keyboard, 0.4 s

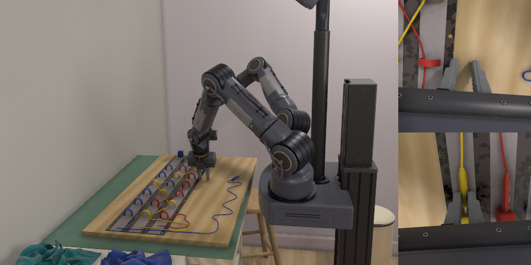R 7 632 2043, -5 98 -19, -97 0 23, 10. L 2 643 1775, 8 93 37, 98 1 -22, 22. Base. Camera 1478, -1 25 97, 100 3 0

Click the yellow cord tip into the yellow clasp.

R> d4 f1 w17 i1 x9 L> a1 f4 s3
